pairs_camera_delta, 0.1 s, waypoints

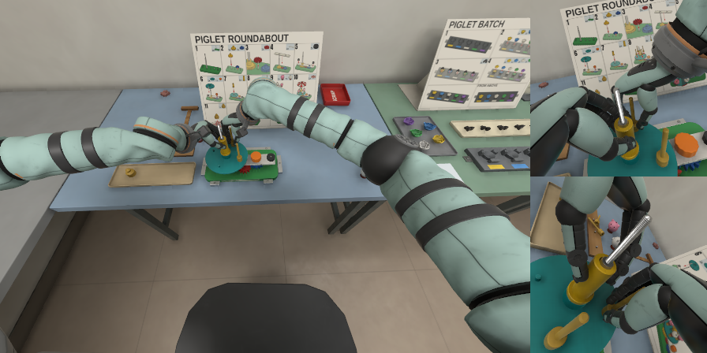R -101 -110 592, -6 61 79, -80 -50 32, 7, tips 12 30 104, 19 49 106, 5 50 105. L -122 -96 535, 56 32 77, 24 82 -52, 14, tips 13 -26 104, 20 -52 105, 4 -53 105. Base. Head 1 46. Camera 518, 0 -54 -84

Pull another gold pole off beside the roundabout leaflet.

R: position x=+1 y=-4 z=-4 rotation rx=-0.4 ry=-0.2 rz=+0.1 grip=-7 thumb thumb_x=+3 thumb_y=+18 thumb_z=-7 index index_x=-1 index_y=-11 index_z=-5 middle middle_x=+0 middle_y=-8 middle_z=-4 | L: position x=+0 y=+2 z=+1 rotation rx=+0.0 ry=+0.2 rz=-0.2 grip=-14 thumb thumb_x=+2 thumb_y=-18 thumb_z=-7 index index_x=-2 index_y=+10 index_z=-3 middle middle_x=+1 middle_y=+11 middle_z=-4 | base forward=+0 left=+1 turn_left=+0.0 | head pan=+0.2 tilt=-0.5
